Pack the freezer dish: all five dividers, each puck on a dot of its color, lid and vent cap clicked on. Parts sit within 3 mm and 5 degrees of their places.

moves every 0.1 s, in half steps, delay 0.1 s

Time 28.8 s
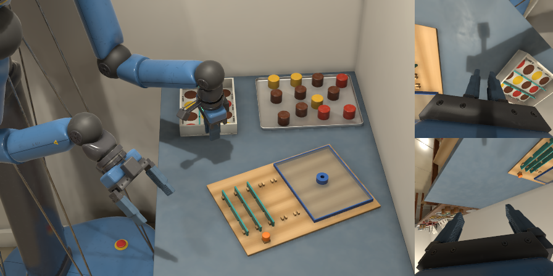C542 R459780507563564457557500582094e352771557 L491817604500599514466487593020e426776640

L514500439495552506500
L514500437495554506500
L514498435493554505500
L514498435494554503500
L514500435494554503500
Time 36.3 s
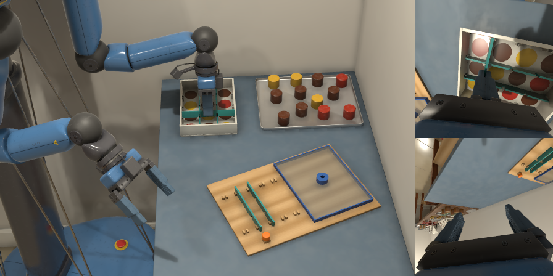C542 R459780507563564457557500582094e352771557 L488826638500598480500520598003e408778650

L500504504
L500502504
L500502504
L500504502506500501500
L500506502516500500500
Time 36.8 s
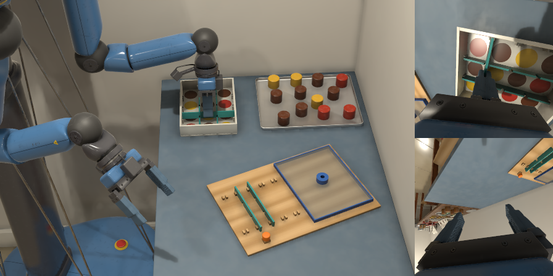C542 R459780507563564457557500582094e352771557 L488828639500598479500521598003e408778650

L500508500524500500500
L500508500524500500500
L500506498522500500500
L500508498514500499500
L500510498
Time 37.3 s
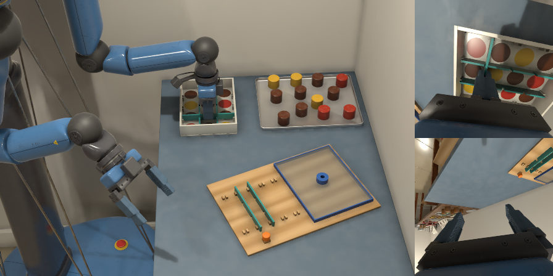C542 R459780507563564457557500582094e352771557 L488830639500600498499502600003e409778650

L498508500
L500504500
hold
L500500500
hold
L500500500500500500511
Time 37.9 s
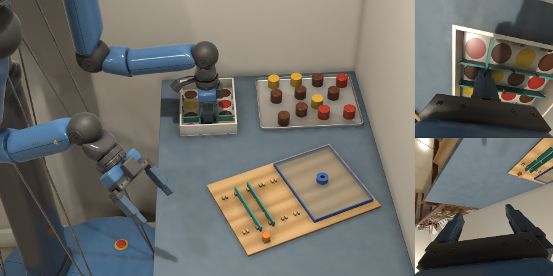C542 R459780507563564457557500582094e352771557 L488831638500600500499500600003e409778650

hold
hold
hold
hold
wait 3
L500480500
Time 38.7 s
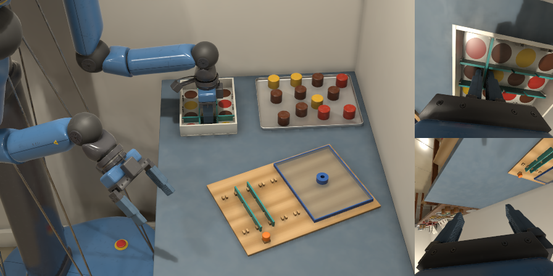C542 R459780507563564457557500582094e352771557 L488831638500600500499500600014e409778650

L500458496500502500500
L506440476500510500500
L513436451500518502500
L521456426500526502500
L527482406500530500506
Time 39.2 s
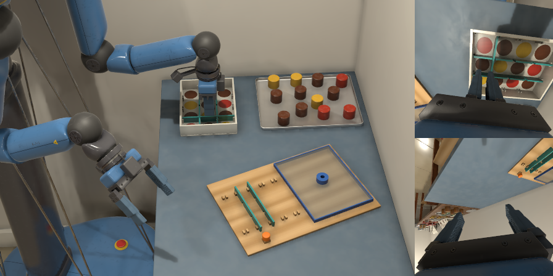C542 R459780507563564457557500582094e352771557 L490818631500600500509500600014e413778650

L527496400500534500500
L525500402498538500500
L525500404498540500500
L527500406498540500500
L527500406498540500500
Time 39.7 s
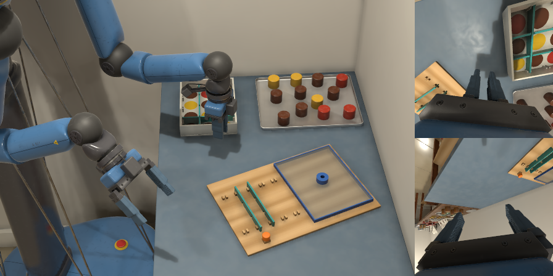C542 R459780507563564457557500582094e352771557 L497818604500600501543499590020e426776642

L525500408500540500500
L525500408500540500500
L525500408498540500500
L527498406498540500500
L527498404498538500500
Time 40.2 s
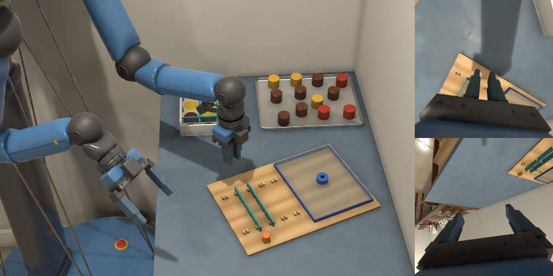C542 R459780507563564457557500582094e352771557 L504818578500600501574500568020e439770628

L527500400498534500500
L527506400500532500500
L525514410500530500500
L519522425498526500500
L512526455498514498500
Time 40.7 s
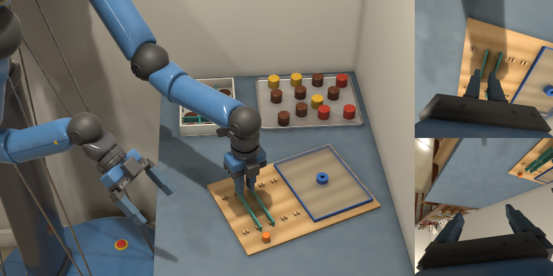C542 R459780507563564457557500582094e352771557 L510820552499600501591500541020e453756609

L506526480498504498500
L502516496
hold
L500500502500500500500
hold
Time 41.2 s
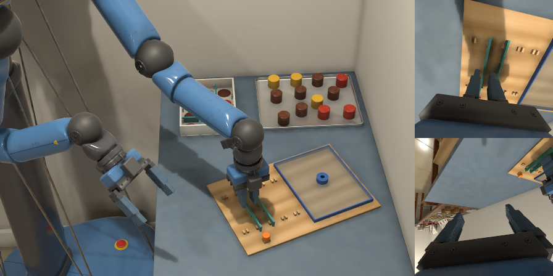C542 R459780507563564457557500582094e352771557 L512824548500600500593500537020e456749603

hold
hold
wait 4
L502498500
hold
hold
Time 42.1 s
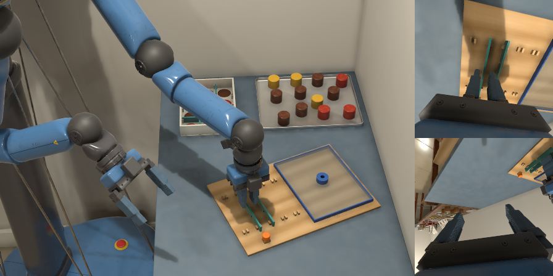C542 R459780507563564457557500582094e352771557 L512824548500600500593500537020e457749603

hold
L500514502
L500528502
L500530500
L500524500
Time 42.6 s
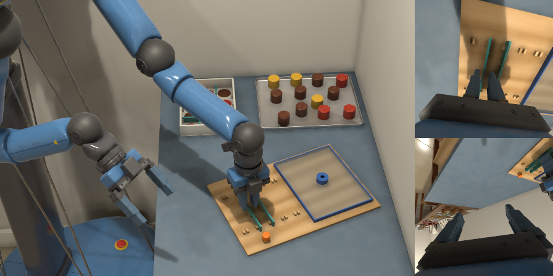C542 R459780507563564457557500582094e352771557 L512828548500600500593500537020e457748603

L500514500
hold
hold
L498498500498500500480
hold
